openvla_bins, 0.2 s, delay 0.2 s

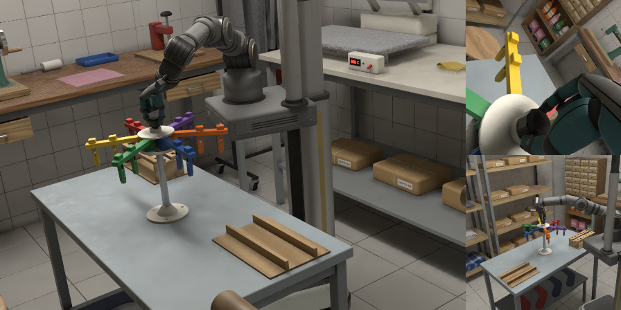R -210 -92 1708, 9 93 36, -82 -14 56, 17, tips 13 18 104, 14 59 105, 5 38 53. Base. Camera 775, -9 -93 -35

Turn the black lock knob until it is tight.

128 128 129 123 78 110 59 127 122 129 128 134 129 128 128 128 128 128 128
